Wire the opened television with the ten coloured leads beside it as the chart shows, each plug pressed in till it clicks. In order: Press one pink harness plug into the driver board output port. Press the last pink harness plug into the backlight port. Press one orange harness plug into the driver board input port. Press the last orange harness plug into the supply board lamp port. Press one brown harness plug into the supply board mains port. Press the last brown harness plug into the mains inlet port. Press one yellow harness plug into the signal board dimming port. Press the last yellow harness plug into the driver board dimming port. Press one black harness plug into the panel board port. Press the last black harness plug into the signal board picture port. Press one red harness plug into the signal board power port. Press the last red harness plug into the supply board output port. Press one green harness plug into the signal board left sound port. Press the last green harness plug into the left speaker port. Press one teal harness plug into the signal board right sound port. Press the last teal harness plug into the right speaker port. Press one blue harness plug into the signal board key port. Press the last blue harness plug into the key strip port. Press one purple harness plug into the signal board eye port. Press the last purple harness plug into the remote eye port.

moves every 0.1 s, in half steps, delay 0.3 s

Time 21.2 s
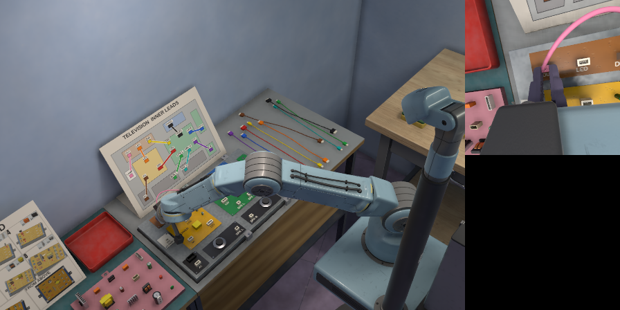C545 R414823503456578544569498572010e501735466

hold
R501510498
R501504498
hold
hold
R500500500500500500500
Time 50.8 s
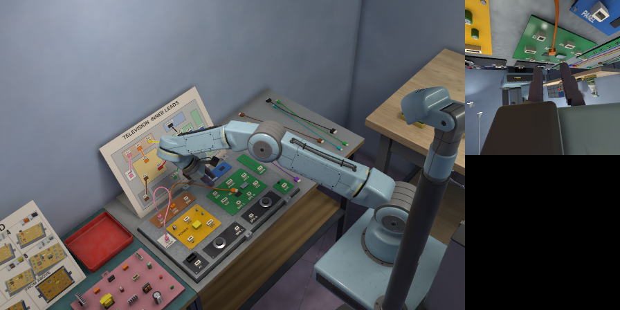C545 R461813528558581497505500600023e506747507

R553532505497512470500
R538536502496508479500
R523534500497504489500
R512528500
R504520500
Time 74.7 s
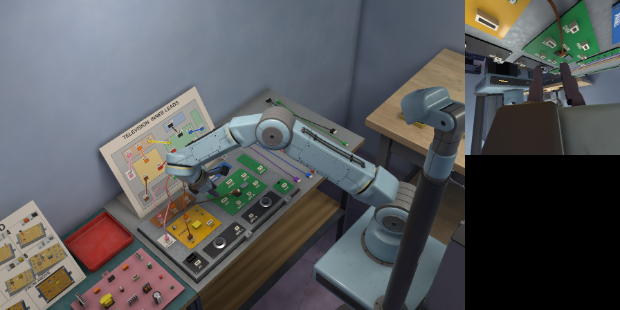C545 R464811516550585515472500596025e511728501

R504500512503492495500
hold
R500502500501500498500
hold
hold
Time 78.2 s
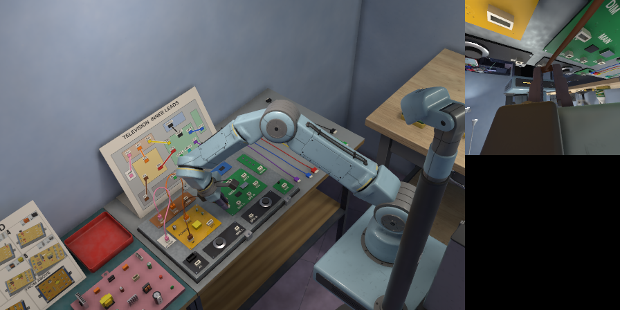C545 R470816504542590494505504600015e515726505

R470492435515536544500
R471496436517534541500
R472498438518532539500
R474500442520530533500
R477500446520528529500
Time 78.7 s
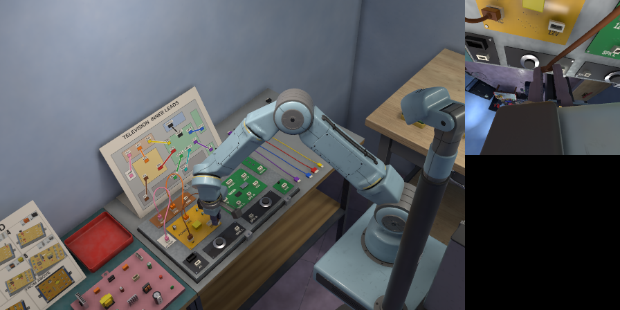C545 R462814487500600497537503593015e523710496

R479502450519526526500e495492389
R480502453519524526500e496500392
R481502451520524524500e497510381
R481502451521524522500e498520380
R478506451526528523500e498532377
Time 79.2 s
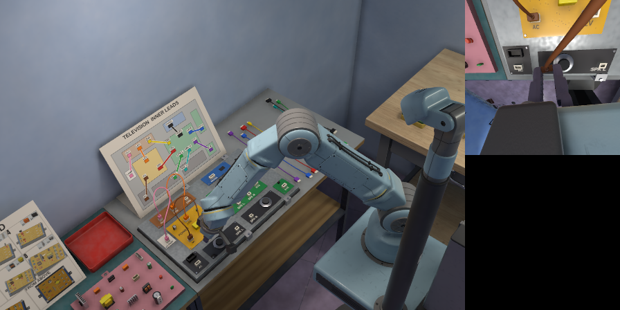C545 R456814472473595518560501580015e523704469

R477510453526528523500
R476516467522520518500
R479522485514514511500
R486522501509508505500
R492518505
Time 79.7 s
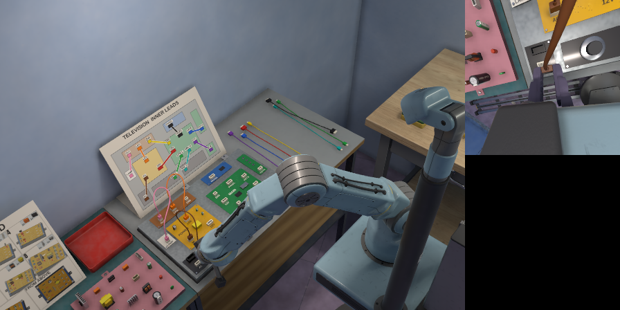C545 R450816459461581545576501565015e522710437

R496508502
hold
hold
hold
R502504501
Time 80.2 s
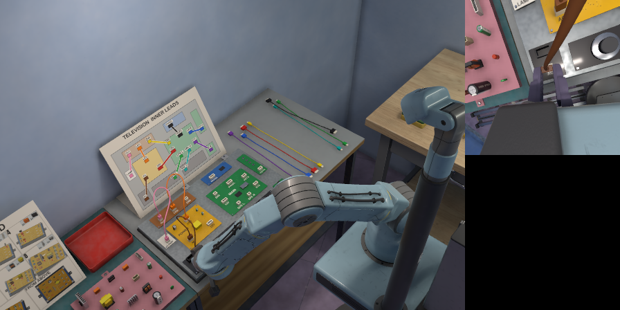C545 R447820459461577551579500561015e520718428

R500506500501498498500
R500506500
R500506500
R500510500
R500512500
R500512500
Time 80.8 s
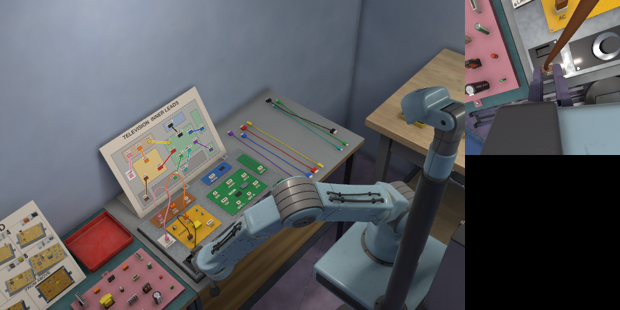C545 R447821459461577551579499562015e519719428

R500512500
hold
hold
R500506500
R500500500
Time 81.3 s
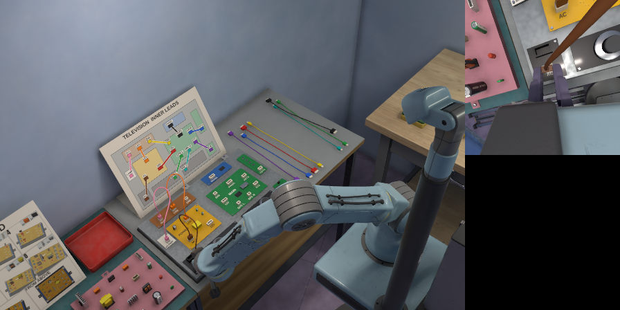C545 R447822459460576551579499562015e519720427

R500494500
R500490500
hold
hold
R500498500
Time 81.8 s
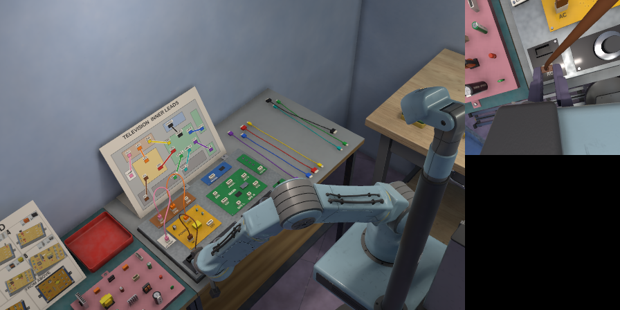C545 R447822459461577551579499562015e519720428

hold
hold
hold
R500500500502492501500
R500500500502486501500
R501500498502482501500
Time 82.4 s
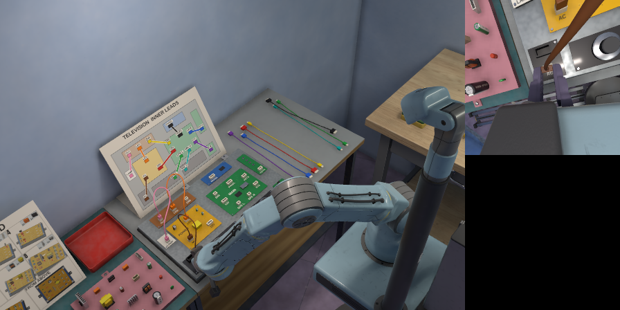C545 R447821459461577551579499562015e519719428

R500500500500484500500
R501500498500490500500
hold
hold
hold
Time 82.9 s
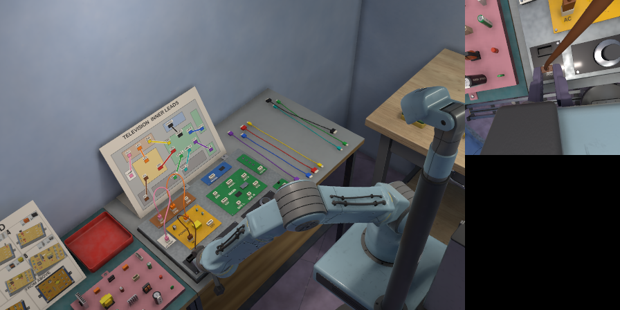C545 R447821458455576547571499571015e521718425

R499504502
R499506502
R500508500
R502510501
R502510501
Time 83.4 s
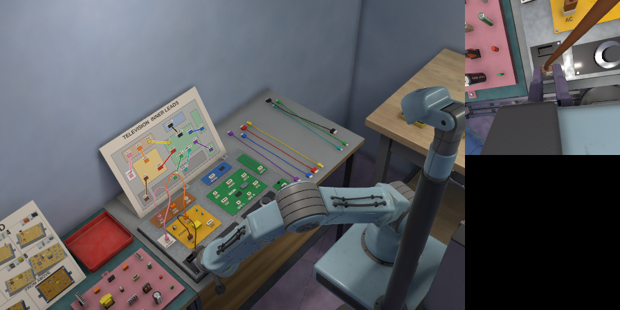C545 R447821459454576546570499572015e521719425

R501512498
hold
hold
hold
R501512498
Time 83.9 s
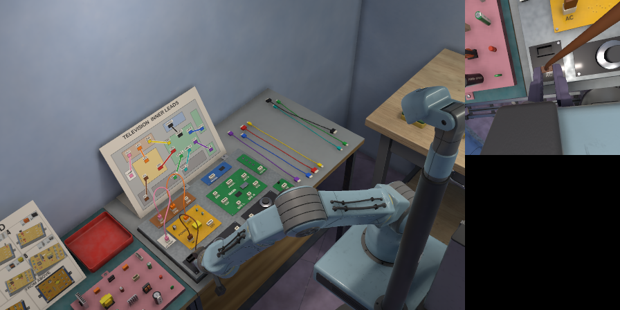C545 R447823459454575547570499572015e521720423

R501516498
R501516498
R501516498
R501516498
hold
R501508498
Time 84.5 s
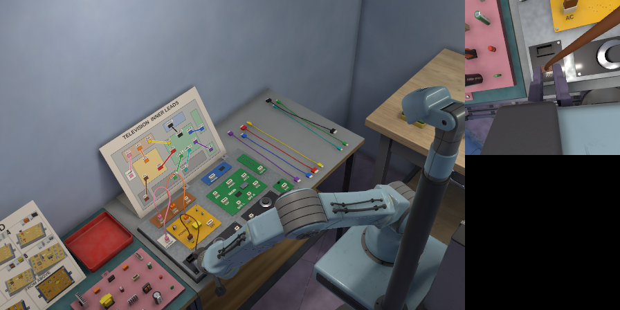C545 R447823459453575547570499571015e521721422

R501504498
hold
hold
R500500500500500500500
hold
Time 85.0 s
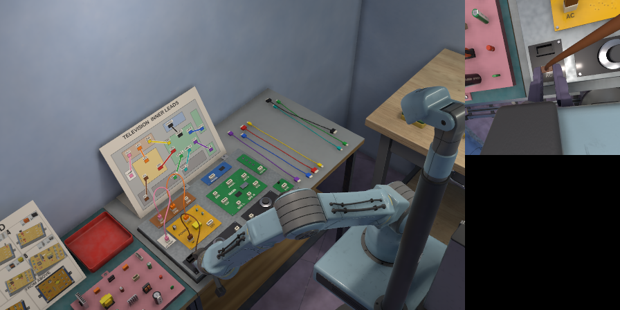C545 R447824459454575547570499572015e520722422

hold
hold
R500500500500500500510
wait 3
R501498498
R506496494498500499500
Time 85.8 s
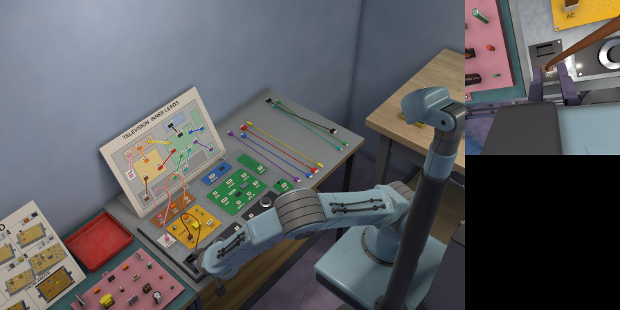C545 R447824459454575547570499572025e520722422

R512486488496500495500
R521464478491500492500
R532446475487500487500
R546442486483500482500
R558452512477500477500
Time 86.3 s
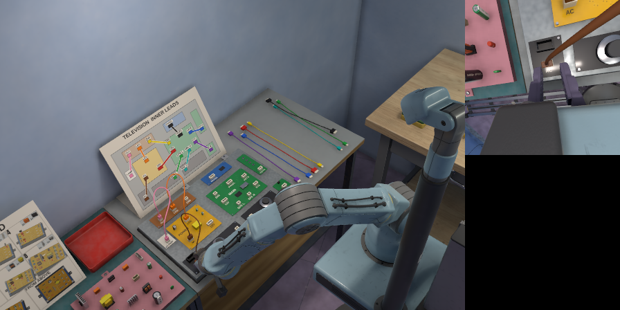C545 R449822457456577545570498572025e521719424

R568472546475498475500
R574490575474498473494e524454611
R578500592474500473500e522466602
R577504596473500474500e522474602
R580506600473500474500e523482605
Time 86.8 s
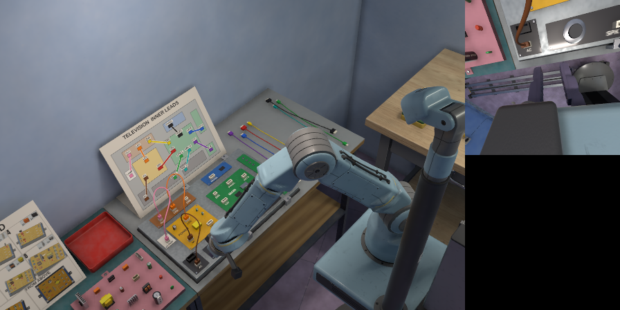C545 R464811461471591529569499572025e528701448

R580506600474500473500e523490601
R579506597474500473500e521496588
R579508597474500473500e519502589
R577510596475500475500e516508592
R578512599475500475500
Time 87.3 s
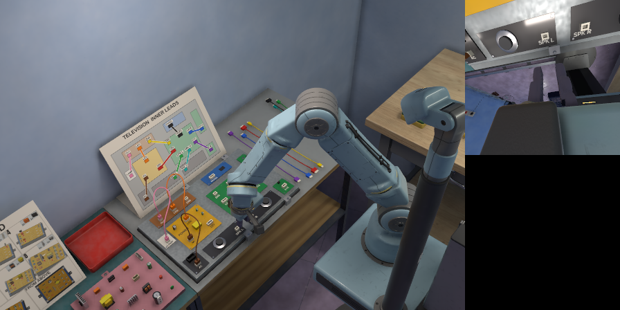C545 R485812486495600506569499572019e534694475

R579516597476500474500
R577520596476500474500
R576522594477500477500
R577524596477500477500
R577522596477500477500
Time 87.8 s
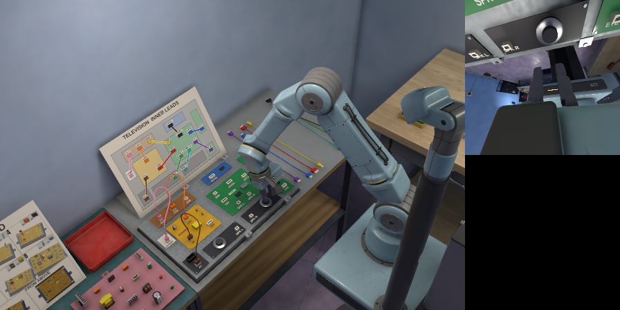C545 R507815512519597482570499572019e539697500

R575522595478500475500
R576522594478498475500
R578522595475498475500
R573520591477500477500
R568518584480500479500
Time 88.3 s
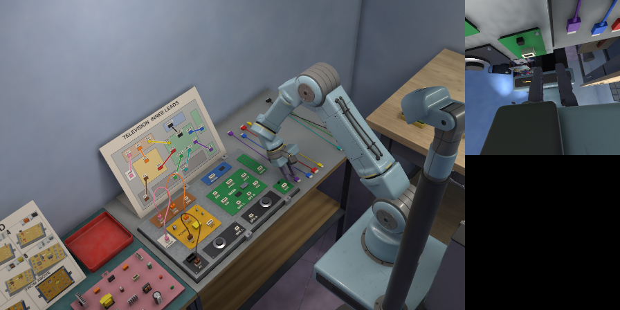C545 R528821538539584462570500572019e541709522

R557516572483500482500
R544512555486500484500
R528508536492500490500
R516504519496500495500
R509502508
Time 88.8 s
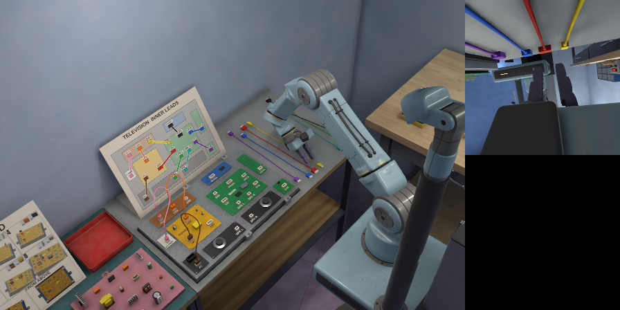C545 R546825561554565447570501571019e544728541

hold
hold
R505504496
R511510490498498499500
R520518486
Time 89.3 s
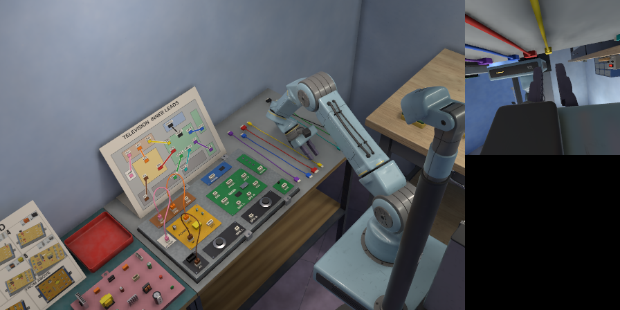C545 R549826565556562445570500571019e544733544

R524526484499498497500
R516526489
R507522493
R502516497
R500510500
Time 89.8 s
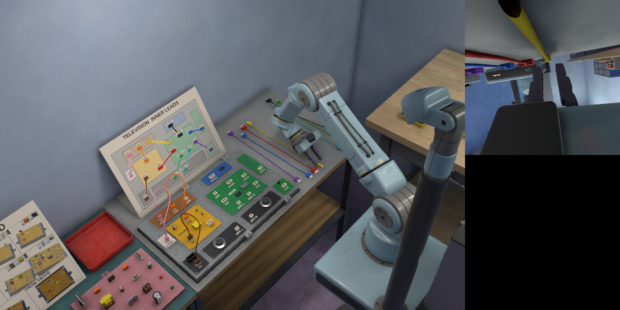C545 R553831562558560445569500572019e545734545

R499504502
hold
R499504502502500501490
R499504502502500501490
R499504502499498502481
hold
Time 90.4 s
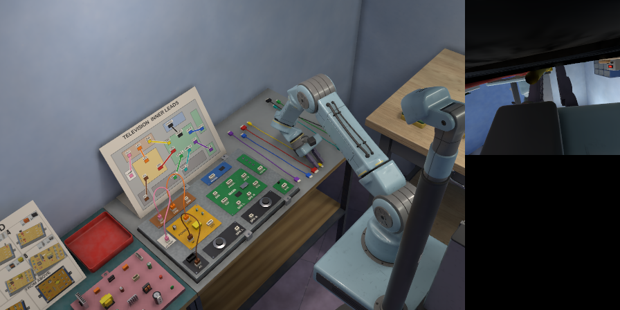C545 R554833561558560445569500572019e544736546

R499504502502500501500
hold
hold
hold
R496488502
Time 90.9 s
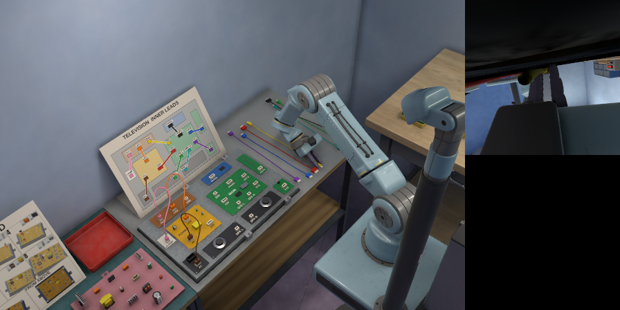C545 R554833561558561445569500572010e544736546

R495466504
R491430511506500506500
R484404518510500511500
R477388526514500516500
R472382530518500520500
R470384533521500522500
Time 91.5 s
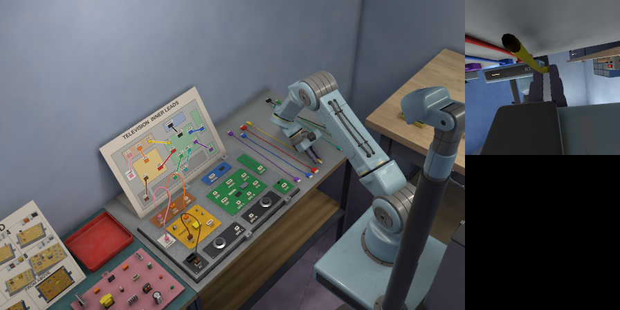C545 R553826562557563446569500573010e546730543

R469390532521502522500
R469408532521502522500
R470422533523500523500
R474440531523500523500
R477454526522500525500
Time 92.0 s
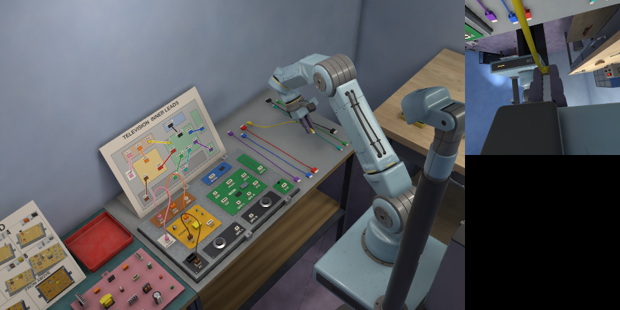C545 R545795570543580459569500572010e554708531

R485462517522500525500
R493464507523502523500
R496468502523502523500
R497472501521502522500
R497472498521506520500
